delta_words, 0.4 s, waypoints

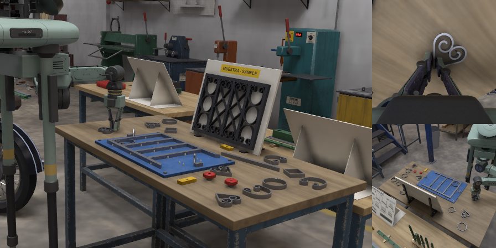R -309 496 2110, -1 100 0, -96 -1 27, 11. Base. Camera 1359, 1 22 98, 100 -4 0

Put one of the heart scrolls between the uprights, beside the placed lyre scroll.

R down 4
